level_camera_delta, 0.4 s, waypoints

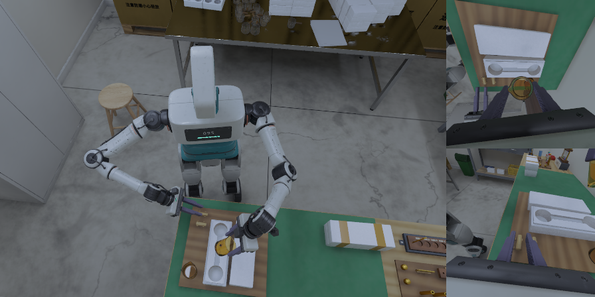R -110 1287 416, 76 65 -9, -11 0 -99, 29. L 32 1128 226, -41 91 -10, 11 -6 -99, 67. Base. Camera 1359, 0 86 51, 100 0 0

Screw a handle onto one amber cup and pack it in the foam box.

R510551499501501500500 L500500500500500500481 B500500500
